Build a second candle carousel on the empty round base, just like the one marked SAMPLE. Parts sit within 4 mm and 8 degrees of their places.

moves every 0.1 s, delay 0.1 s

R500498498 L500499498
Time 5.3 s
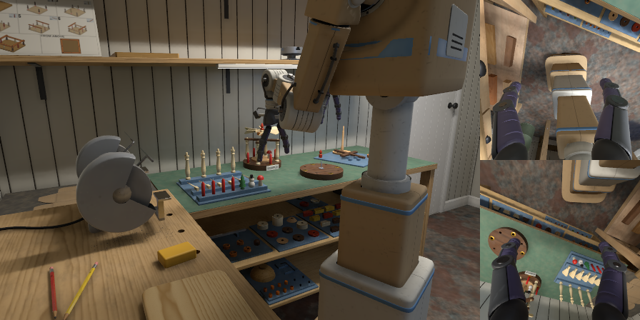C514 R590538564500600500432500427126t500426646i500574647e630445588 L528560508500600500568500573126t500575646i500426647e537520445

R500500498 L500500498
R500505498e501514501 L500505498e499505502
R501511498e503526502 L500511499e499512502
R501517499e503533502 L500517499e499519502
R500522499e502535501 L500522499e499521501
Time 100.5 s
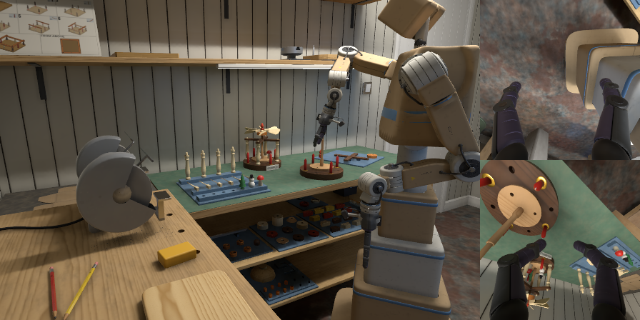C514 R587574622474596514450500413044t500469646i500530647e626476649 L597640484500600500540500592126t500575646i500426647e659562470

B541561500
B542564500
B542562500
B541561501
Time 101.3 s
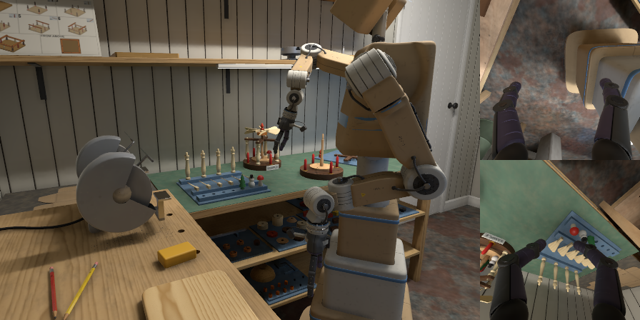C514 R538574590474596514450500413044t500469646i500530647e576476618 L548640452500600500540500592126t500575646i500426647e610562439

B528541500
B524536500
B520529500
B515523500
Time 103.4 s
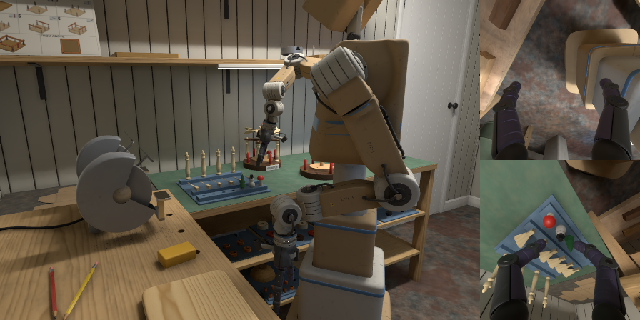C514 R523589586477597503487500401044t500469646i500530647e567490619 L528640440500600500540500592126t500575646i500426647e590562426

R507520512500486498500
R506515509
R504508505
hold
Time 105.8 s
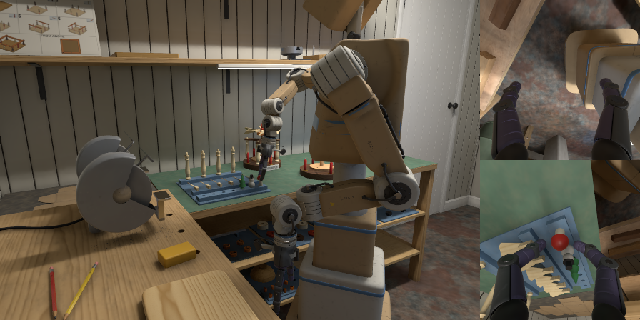C514 R524605591479598499504500400044t500469646i500530647e569502620 L528640440500600500540500592126t500575646i500426647e590561426

hold
hold
hold
Rt500505500i500495500
hold
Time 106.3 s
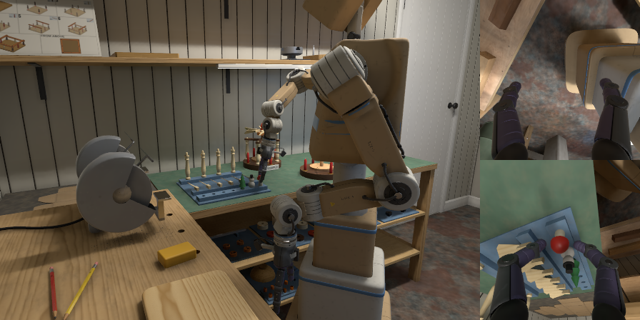C514 R523606591479598499504500400043t500470646i500529647e569502620 L528640440500600500540500592126t500575646i500426647e590561426

Rt500505500i500495500
Rt500505500i500495500
Rt500505500i500495500
Rt500505500i500495500
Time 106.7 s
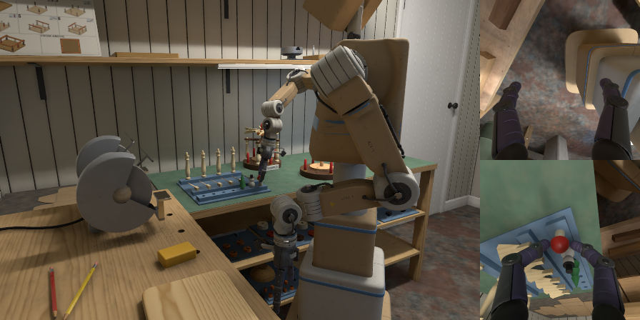C514 R523606591479598499504500400030t500477646i500523647e569502620 L528640440500600500540500592126t500575646i500426647e590561426

Rt500502500i500495500
Rt500503499i500495499
Rt500507498i500490497
Rt500510496i500486495
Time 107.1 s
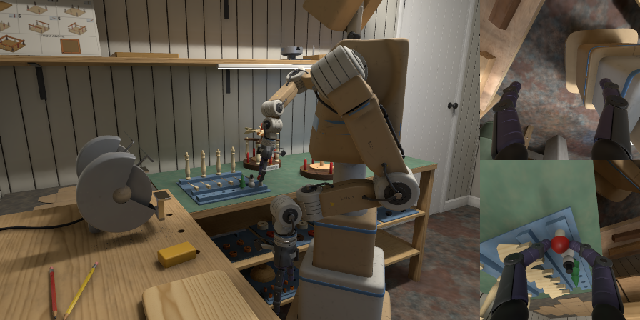C514 R523606591479598499504500400027t500478646i500522647e569502620 L528640440500600500540500592126t500575646i500426647e590561426

hold
Rt500511496i500486495
R501498499t500510497
hold
hold
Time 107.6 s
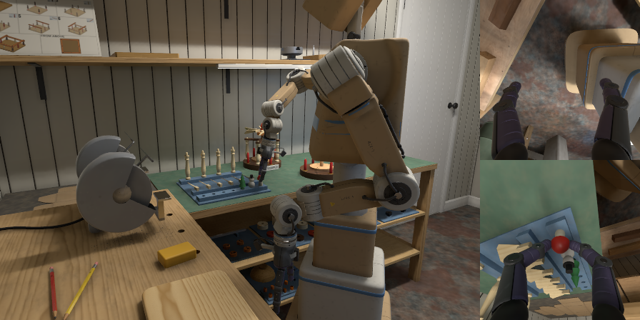C514 R523605591479598499504500400026t500479646i500521646e569502620 L528640440500600500540500592126t500575646i500426647e590561426

R501493500
R501486500
R500480499
R501479498
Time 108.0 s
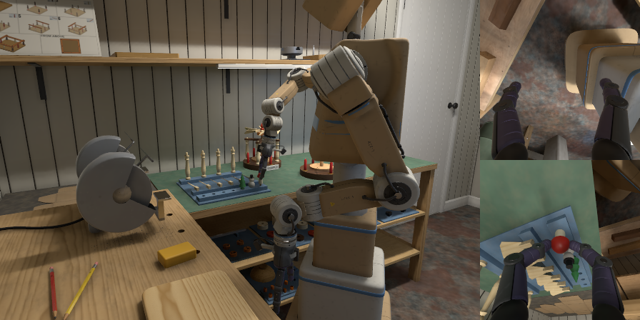C514 R524601591479598499504500400026t500479646i500521646e570499621 L528640440500600500540500592126t500575646i500426647e590561426

R500485499
hold
hold
R501499499
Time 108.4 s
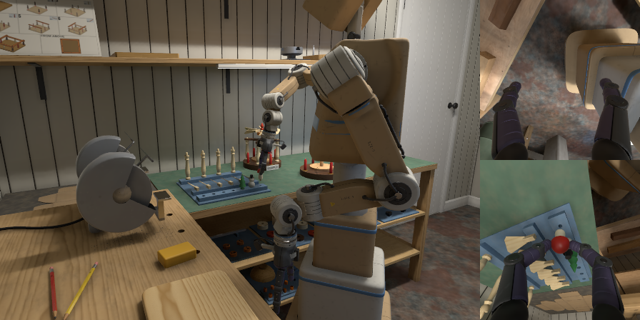C514 R523598591479598499504500400026t500479646i500521646e570497622 L528640440500600500540500592126t500575646i500426647e590561426

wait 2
R499490500
R498482503
R503475511501501500500
R511474519e520481510
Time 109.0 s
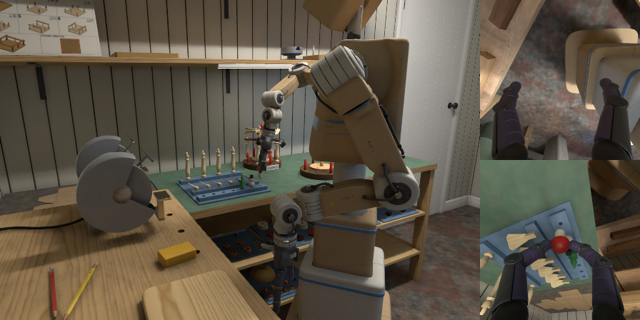C514 R523593592479598499503500400026t500479646i500521646e573493623 L528640440500600500540500592126t500575646i500426647e590561426

R523478529500502500500e534486516
R532486535499503500500e548501521
R537495537500503500500
R540500537500503499500
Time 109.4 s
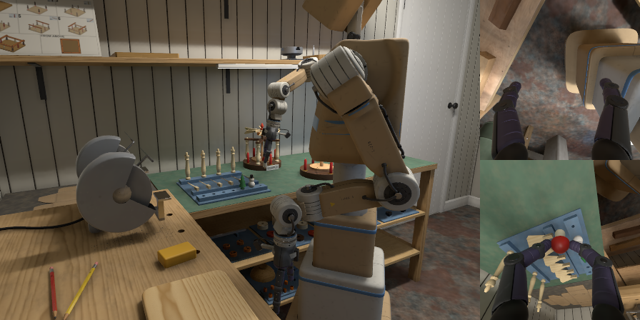C514 R533586604478598499500499400026t500479646i500521646e591492630 L528640440500600500540500592126t500575646i500426647e590561427

R541502534500503499500
R542502530500504500500
R546501528500504500500
R549500526500504499500
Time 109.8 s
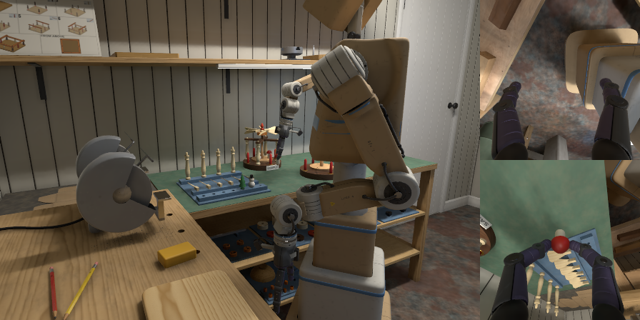C514 R550587618479598500495499400026t500479646i500521646e614495633 L528640440500600500540500592126t500575646i500426647e590561427

R550498523500504499500
R551497519501504500500
R551495514501503500500
R552494511500503499500
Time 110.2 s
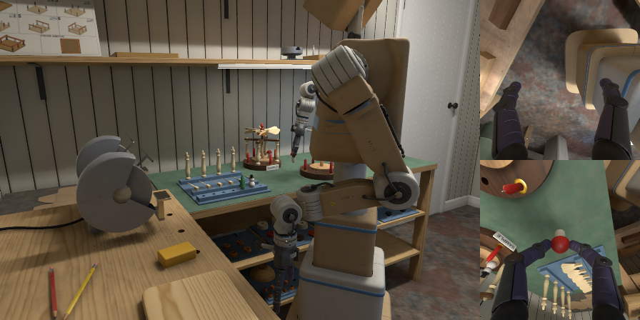C514 R571587627479598501490499401026t500479646i500521646e639502627 L528640440500600500540500592126t500575646i500426647e590561427

R552493508500504499500e548510473
R553493506500504499500e545499471
R554492505500504499500e543488468
R553493505500504499500e537485468
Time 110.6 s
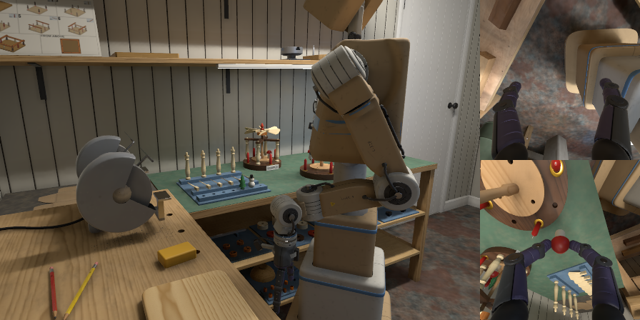C514 R593585631479598502485498401026t500479646i500521646e659502614 L528640440500600500540500592126t500575646i500426647e590562426

R552496508500504499500e531484469
R550500513500503500500
R541507519500502500500
R530515523500502499500
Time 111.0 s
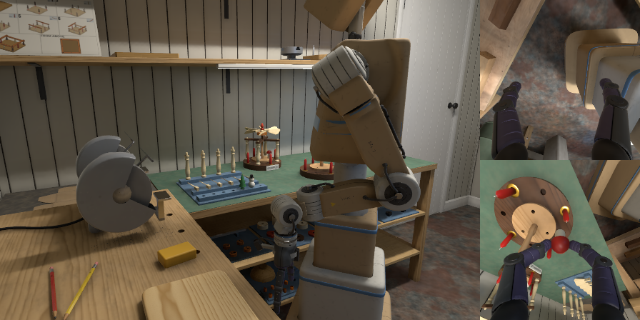C514 R614584635479598502480498402026t500479646i500521646e669498603 L528640440500600500540500592126t500575646i500426647e590562427

R512522527500502499500
R499525528501502499500
R492521523
R492514514
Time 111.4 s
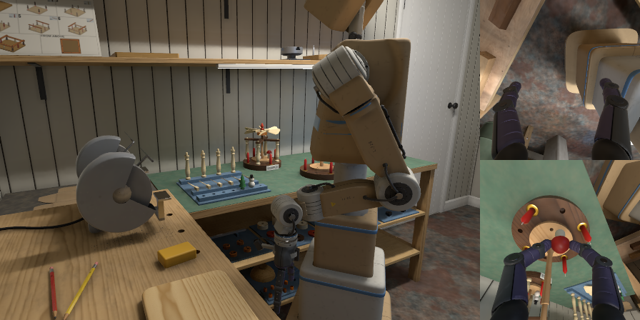C514 R619594646480598502478498403026t500479646i500521646e664500609 L529640440500600500540500592126t500575646i500426647e590562427

R494506507
hold
hold
hold
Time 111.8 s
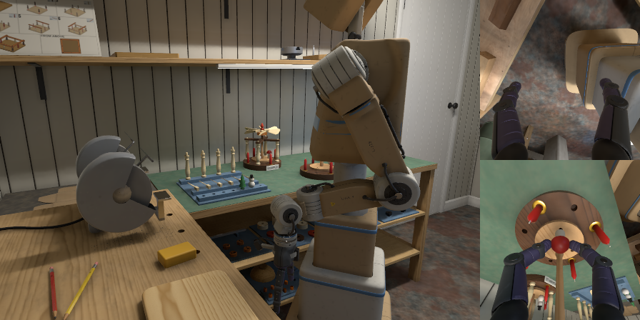C514 R617596649480598503478498403026t500479646i500521646e662501611 L528640440500600500540500592126t500575646i500426647e590562427

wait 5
R499499499
hold
hold
hold
R499501498t500515495i500478491
R498503498t500518493i500473488
